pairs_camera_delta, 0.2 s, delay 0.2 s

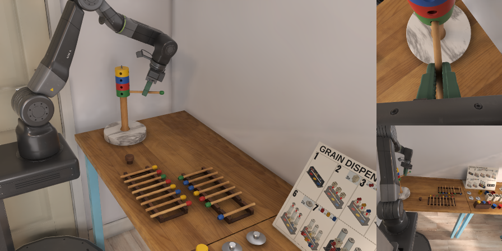R -185 -143 1615, -43 81 41, 2 -44 90, 9. Camera 800, 2 -90 -44

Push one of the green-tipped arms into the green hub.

position x=-6 y=+0 z=+0 grip=-9
